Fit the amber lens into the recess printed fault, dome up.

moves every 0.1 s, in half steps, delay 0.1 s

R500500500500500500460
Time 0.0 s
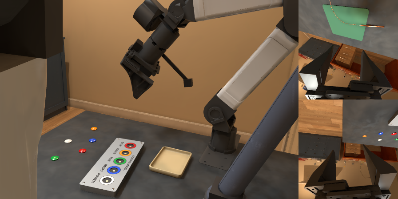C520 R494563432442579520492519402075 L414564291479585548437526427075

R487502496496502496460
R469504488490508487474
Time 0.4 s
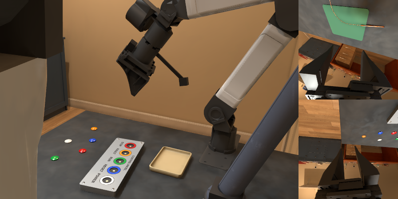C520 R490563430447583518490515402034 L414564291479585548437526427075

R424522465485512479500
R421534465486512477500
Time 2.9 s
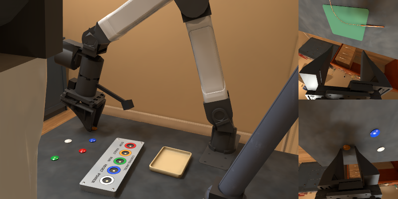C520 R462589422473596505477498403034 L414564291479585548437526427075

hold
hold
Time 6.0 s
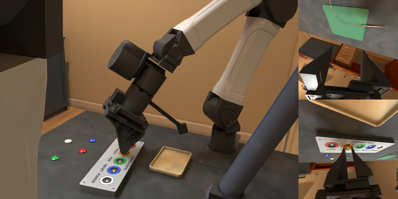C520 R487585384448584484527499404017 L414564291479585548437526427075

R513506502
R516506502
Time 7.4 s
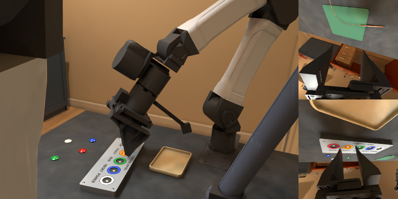C520 R490584385448584485527500404045 L414564291479585548437526427075

R513438502500500497500
R523436506500500497500
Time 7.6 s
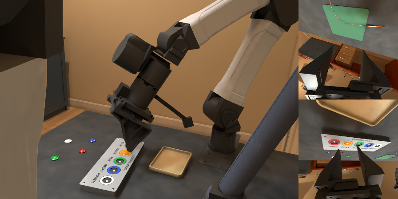C520 R490580384449585485527500404045 L414564291479585548437526427075

R527446505500500497500
R527458505500500497500
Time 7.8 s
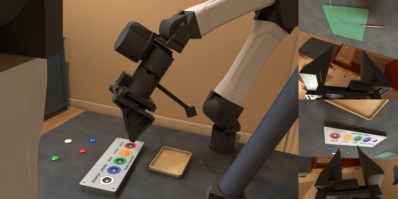C520 R492573385450586486527500404045 L414564291479585548437526427075

R517476503
hold
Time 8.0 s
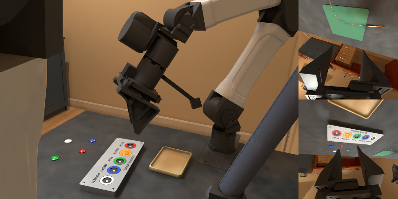C520 R495569386451586486527500404045 L414564291479585548437526427075

R500494500500500500500
hold
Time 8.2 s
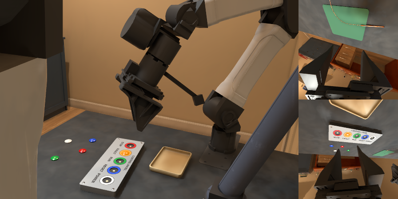C520 R496568386452586486527500404045 L414564291479585548437526427075

hold
R500498497
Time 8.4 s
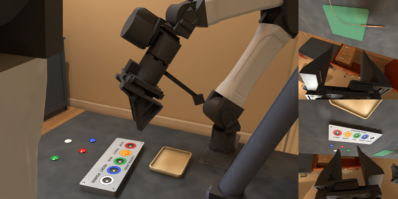C520 R496568386452586486527500404045 L414564291479585548437526427075

hold
hold
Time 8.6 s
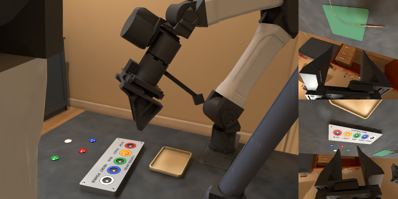C520 R496568386452586486527500404045 L414564291479585548437526427075

hold
hold
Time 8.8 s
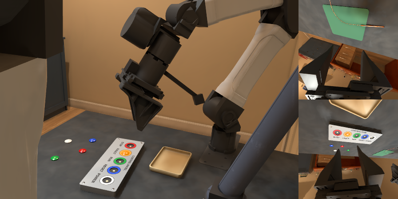C520 R496568386452586486527500404045 L414564291479585548437526427075

hold
hold
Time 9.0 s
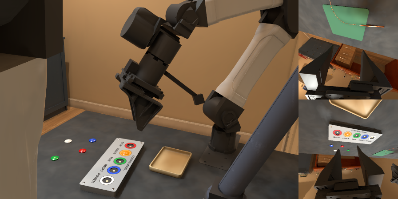C520 R496568386452586486527500404045 L414564291479585548437526427075

hold
